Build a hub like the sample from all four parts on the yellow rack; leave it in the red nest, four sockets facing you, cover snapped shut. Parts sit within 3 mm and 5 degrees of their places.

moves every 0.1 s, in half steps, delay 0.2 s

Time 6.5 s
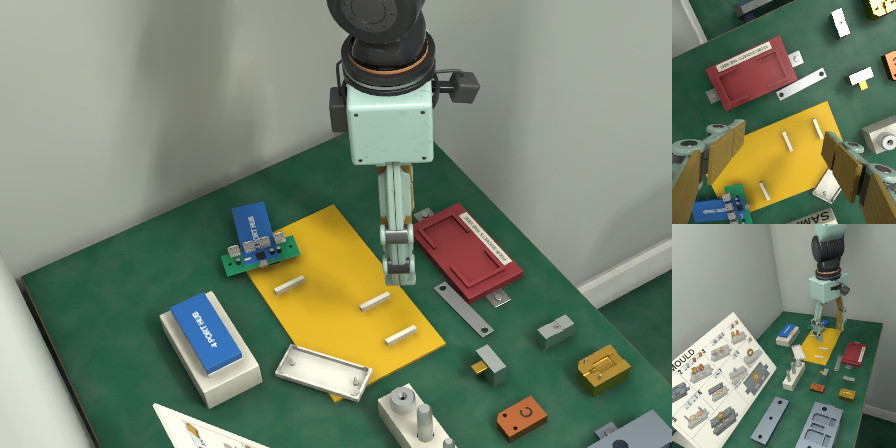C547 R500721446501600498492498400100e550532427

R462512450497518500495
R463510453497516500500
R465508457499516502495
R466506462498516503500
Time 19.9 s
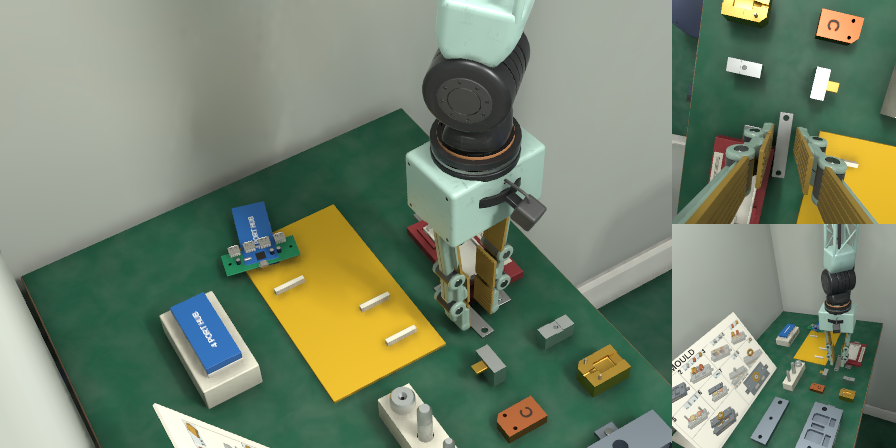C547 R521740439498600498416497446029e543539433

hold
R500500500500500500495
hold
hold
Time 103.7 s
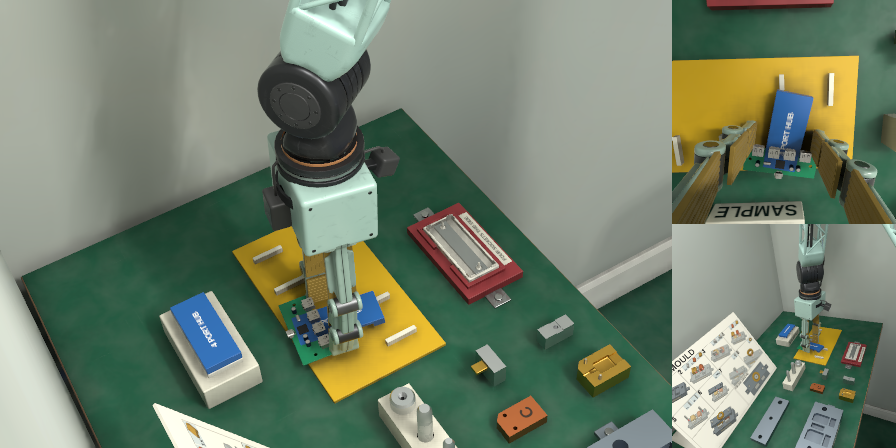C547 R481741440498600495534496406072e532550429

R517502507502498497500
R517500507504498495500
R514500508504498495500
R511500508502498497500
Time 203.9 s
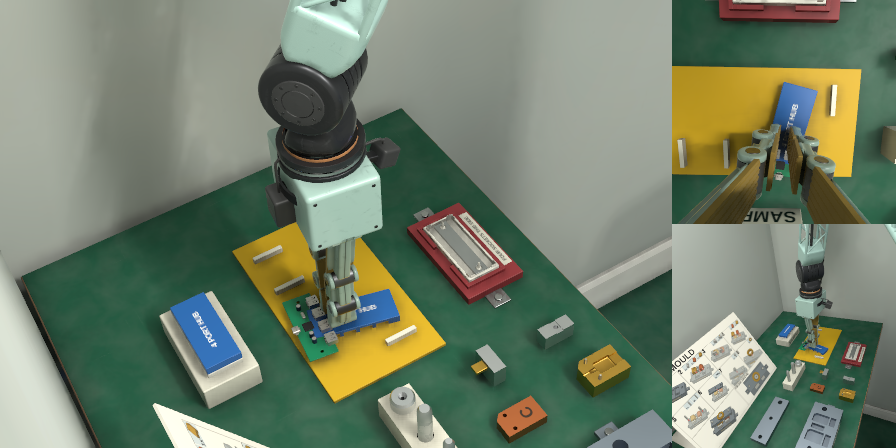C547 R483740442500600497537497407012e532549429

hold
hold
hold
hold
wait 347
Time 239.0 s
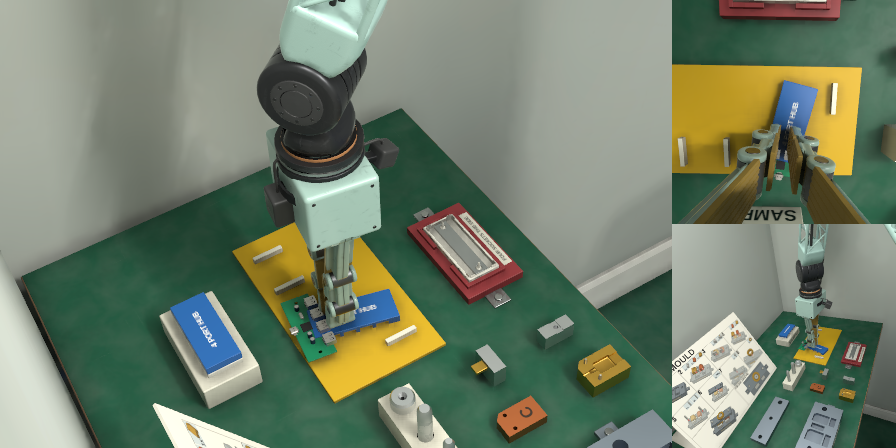C547 R483740442500600496537497407012e532549429

hold
hold
hold
hold
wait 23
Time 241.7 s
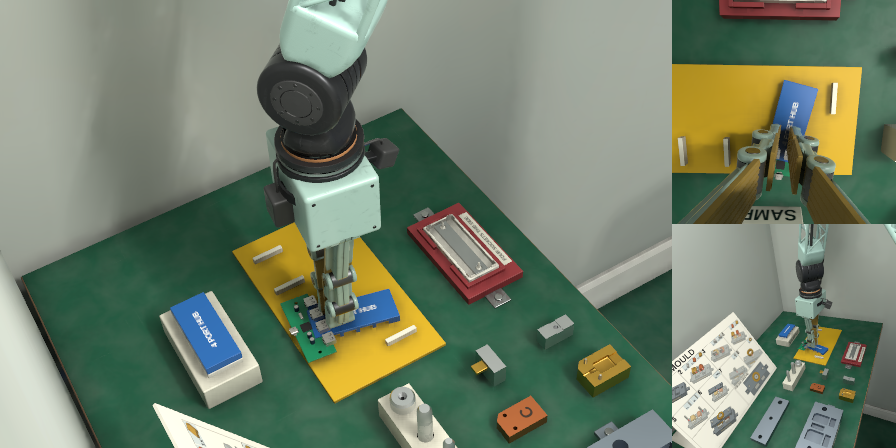C547 R482740442500600496537497407012e532549429

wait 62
R485510494
hold
hold
hold
hold
R484510495
hold
R485512497
hold
hold
hold
hold
hold
hold
hold
hold
hold
hold
hold
hold
hold
hold
hold
hold
hold
hold
hold
hold
hold
hold
hold
hold
hold
hold
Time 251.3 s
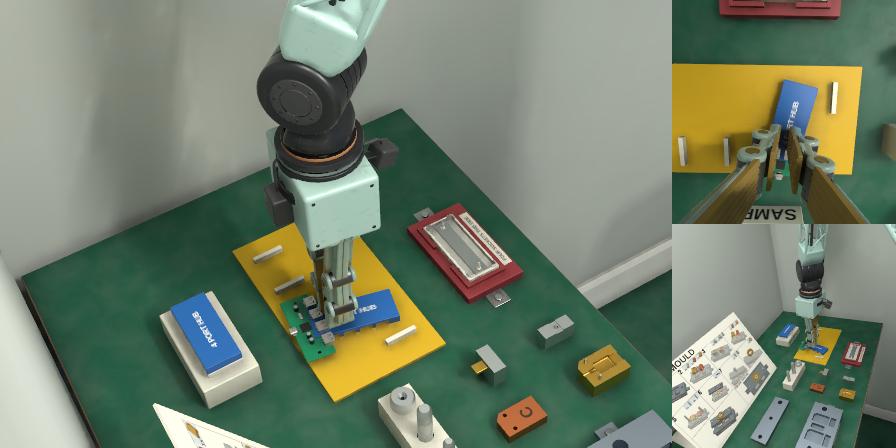C547 R482740442499600496537497407012e532549429

hold
hold
hold
hold
hold
hold
hold
hold
hold
hold
hold
hold
hold
hold
hold
hold
hold
hold
hold
hold
hold
hold
hold
hold
hold
hold
hold
hold
hold
hold
hold
hold
hold
hold
hold
hold
hold
hold
hold
hold
hold
hold
hold
hold
hold
hold
hold
hold
hold
hold
hold
hold
hold
hold
hold
hold
hold
hold
hold
hold
hold
hold
hold
hold
hold
hold
hold
hold
hold
hold
R486512495
hold
hold
hold
hold
hold
hold
hold
hold
hold
hold
hold
hold
hold
hold
hold
hold
hold
hold
hold
hold
hold
hold
hold
hold
hold
hold
hold
hold
hold
hold
hold
hold
hold
hold
hold
hold
hold
hold
hold
hold
hold
hold
hold
hold
hold
hold
hold
hold
hold
hold
hold
hold
hold
hold
hold
hold
hold
hold
hold
hold
hold
hold
hold
hold
hold
hold
hold
hold
hold
hold
hold
hold
hold
hold
hold
hold
hold
hold
R486512495
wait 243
R485512494
R482512494
R478512493
R473514493
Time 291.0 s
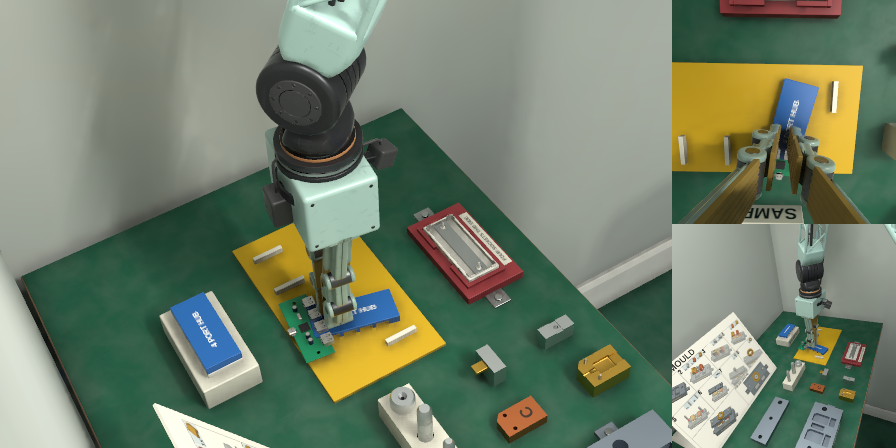C547 R482740442499600496537497407012e532549429

R470512493500500507500
R469512492
hold
R469512492
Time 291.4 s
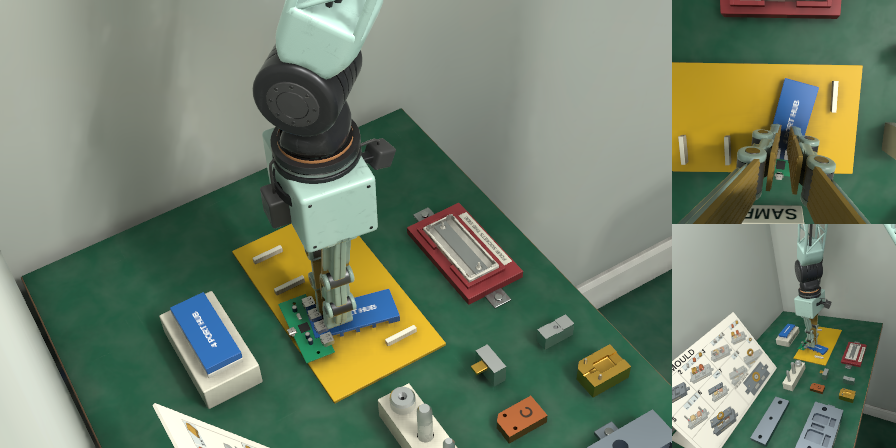C547 R482740442500600497537497407012e532550428

hold
hold
hold
hold
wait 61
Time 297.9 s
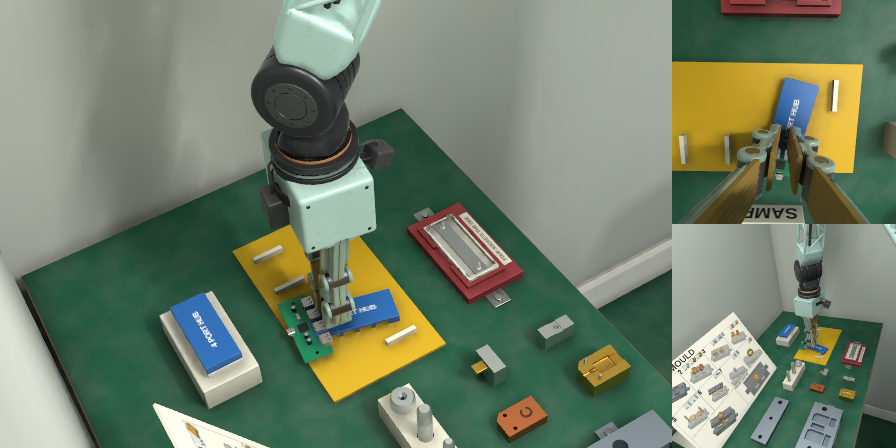C547 R481740442500600497537497407012e532550428

hold
hold
hold
hold
hold
hold
hold
hold
hold
hold
hold
hold
hold
hold
hold
hold
hold
hold
hold
R469512492
R469510492
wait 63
R469512492
hold
hold
hold
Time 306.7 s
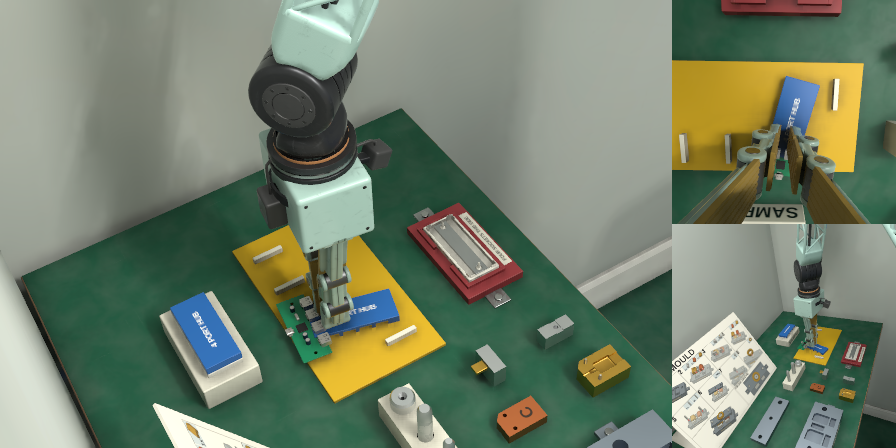C547 R481740442500600497537497407012e531550428

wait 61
R469512492
hold
R469510492
hold
hold
hold
hold
hold
hold
hold
hold
hold
hold
hold
hold
hold
hold
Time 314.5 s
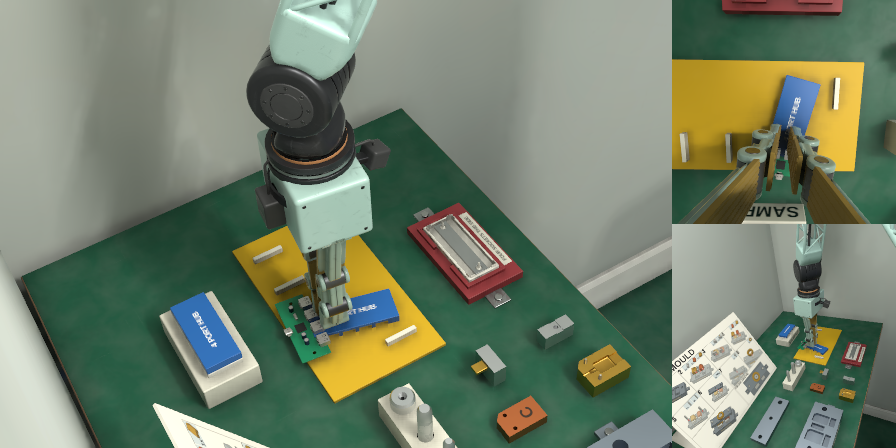C547 R481740442501600497537497407012e531550428

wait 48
R470510490
hold
hold
hold
hold
hold
hold
hold
hold
hold
hold
R470510490
hold
hold
hold
hold
hold
hold
hold
hold
hold
hold
hold
hold
hold
hold
hold
hold
hold
hold
R470510490
hold
hold
hold
hold
hold
hold
hold
hold
hold
hold
hold
hold
hold
hold
hold
hold
hold
hold
hold
hold
hold
hold
hold
hold
hold
hold
hold
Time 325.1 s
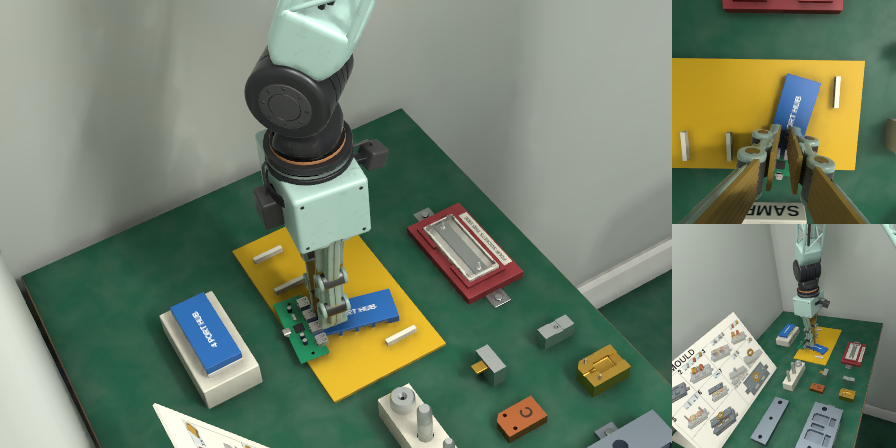C547 R480740442501600497537497407012e531550428

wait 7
R474510491498502509500
R480510493500500507500
R486508495499500504500
R492508497499500504500
R497508498499500504500
R498506499500500503500
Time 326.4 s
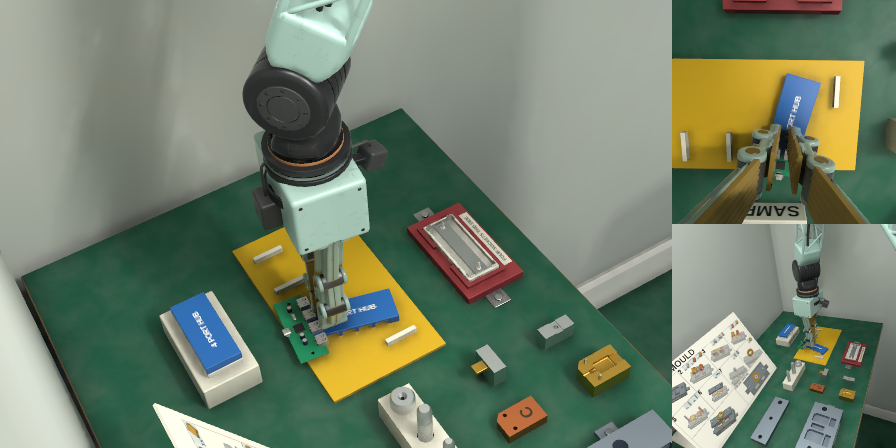C547 R480740442501600498537497407012e531550427

R498506499500500500500
R501502498
R501500498500500500500
R501498498
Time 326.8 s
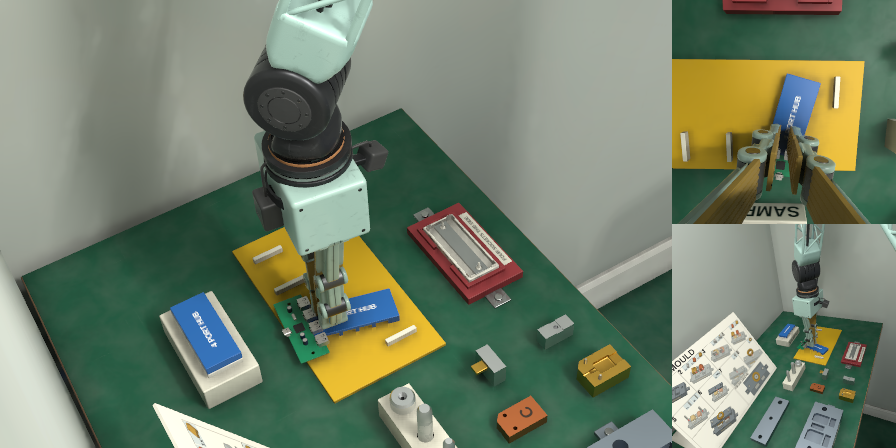C547 R480740442501600498537498407012e531550427

hold
R500498500
R500496500
R500494500
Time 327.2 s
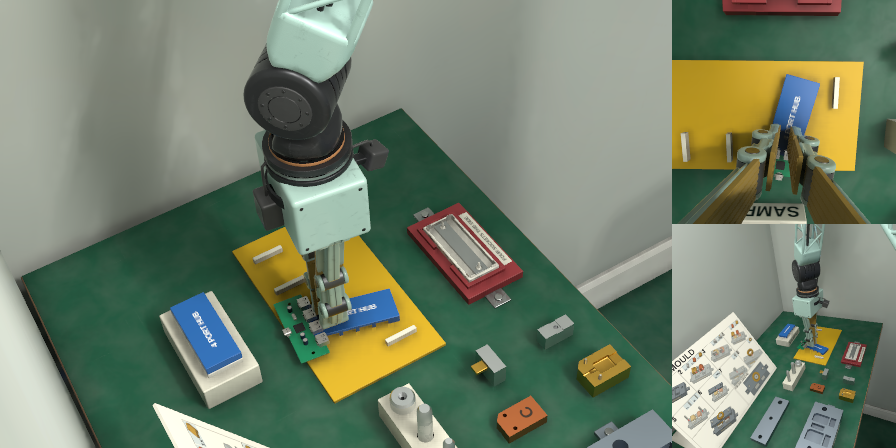C547 R481740442501600498537498407012e531550427

R500494500
R500496500
R500494500501506498500
R500492500501510498503
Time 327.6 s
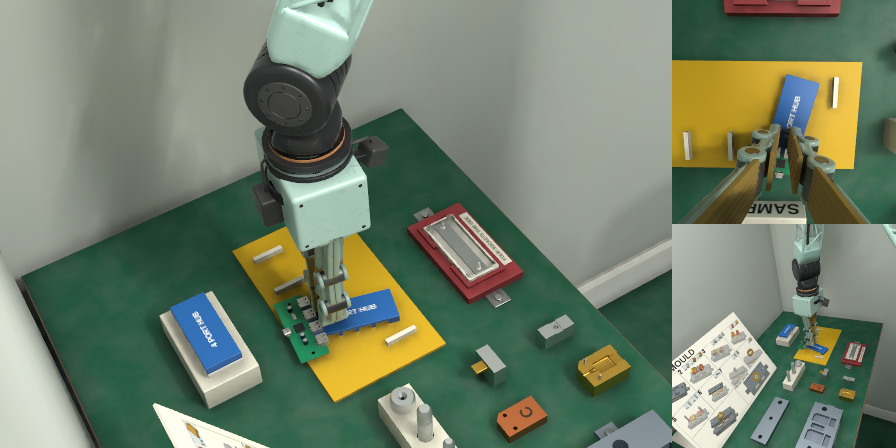C547 R481739442501600498537498407012e532549427

R500492500500516500500
R500492503500522500507
R502492501500526500500
R500492500500530500505
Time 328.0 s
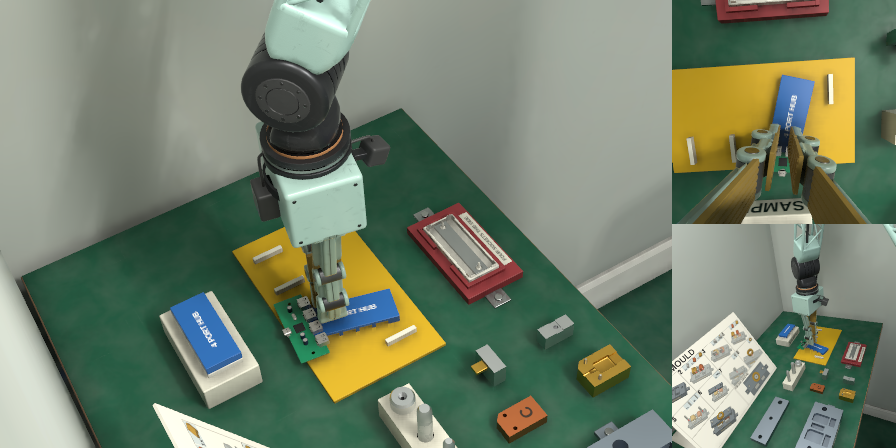C547 R481737442501600498525498403019e533548427

R498490499500534500500
R497488498500536500504
R495488496500536500500
R492490497500536500504
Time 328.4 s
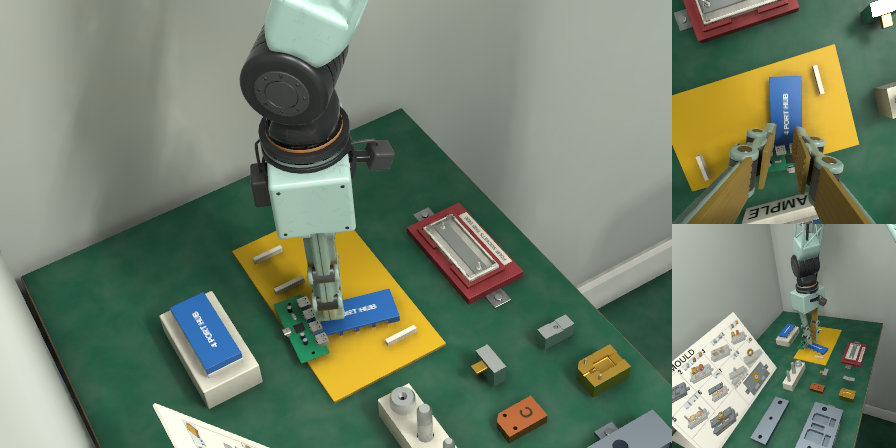C547 R480735441501600498500498400027e534546426

R490496497500536500500
R488498496500536500505
R488500496500536500500
R489498495500536500504
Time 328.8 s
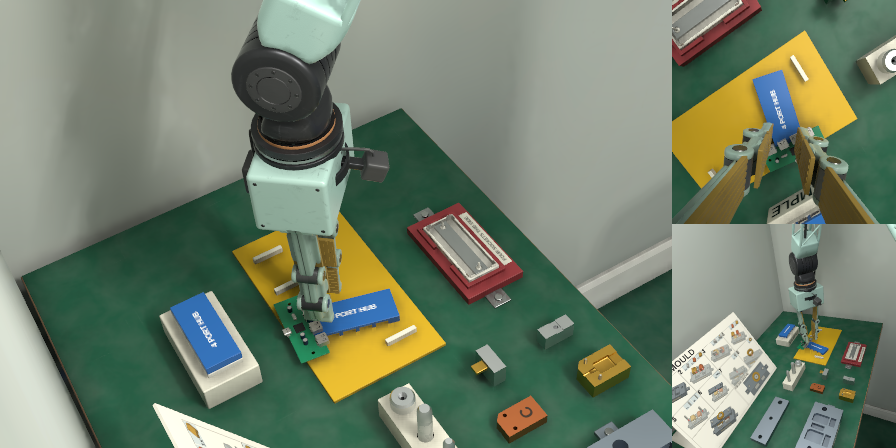C547 R478733440500600498472498404036e534546425

R489500495498534499500
R489500495500534500504
R489500495500536500500
R490500493500536500505
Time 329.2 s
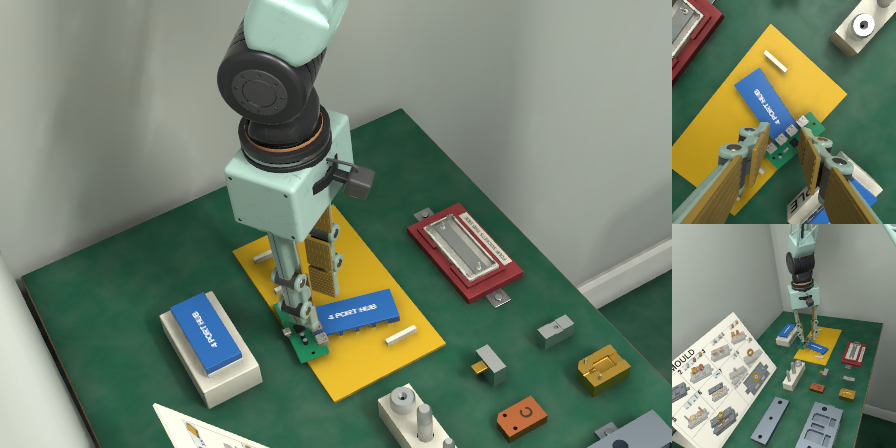C547 R475733439500600498447498415043e533547424

R491500496500536500500
R492502497500536500504
R494500498499536502500
R491500498499534502505
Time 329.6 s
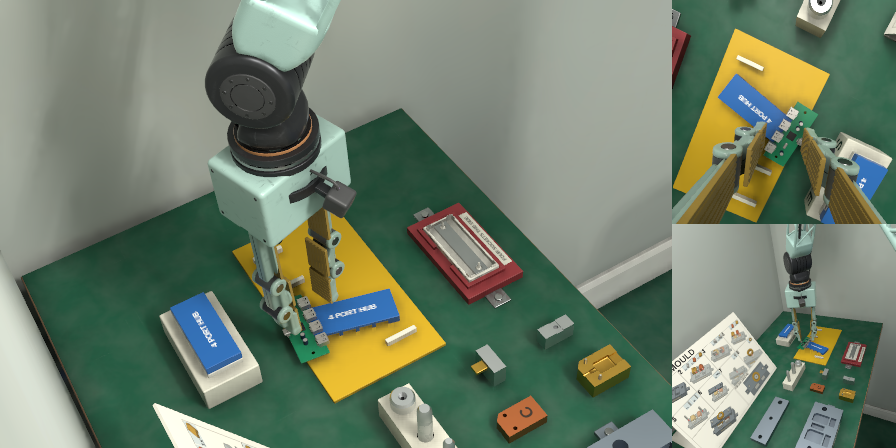C547 R472733437500600498425499433051e532548423

R492500497500532500500
R492500497500528500500
R496500499500522500500
R498500499500518500500
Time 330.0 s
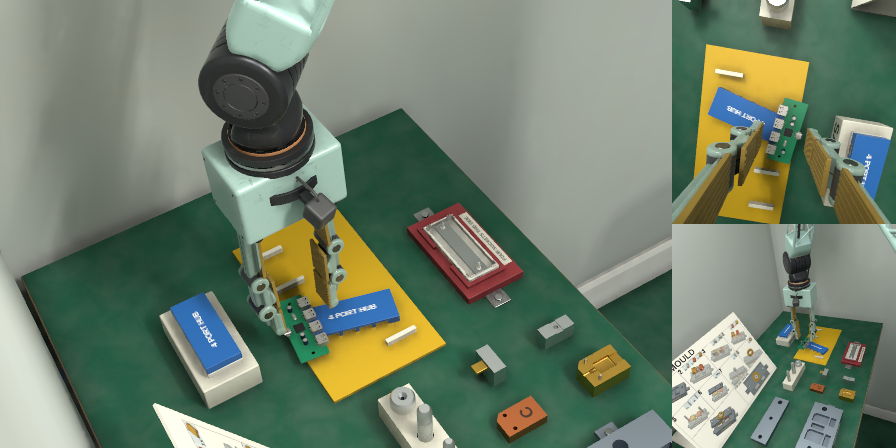C547 R470733437499600498411498454056e532548423

R498502499500512500500
R498500499500508500500
R500500500
hold
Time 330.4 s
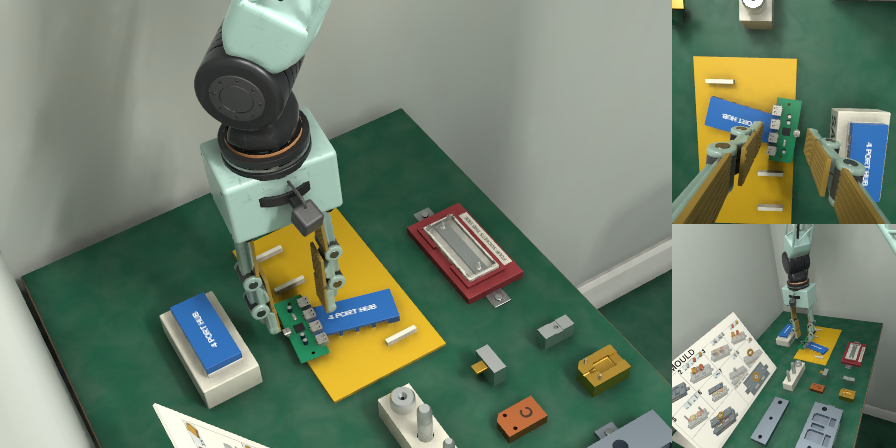C547 R470733437499600498407498463056e531549423

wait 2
R500502500
R500506500
R498510499
R498514499
